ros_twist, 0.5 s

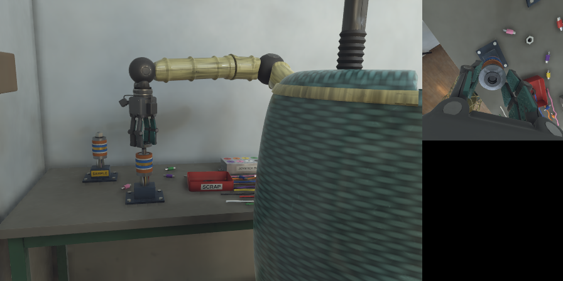R 705 -165 207, 0 0 -100, 1 -100 0, 52. Base. Camera -58 634 433, 52 -83 -20, -85 -53 3

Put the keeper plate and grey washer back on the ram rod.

twist: {linear: {x: 0.000, y: 0.000, z: -0.023}, angular: {x: 0.00, y: 0.00, z: 0.00}}
gripper: {position: 0.046}
cmd_vel: {linear: {x: 0.000, y: 0.000}, angular: {z: 0.000}}
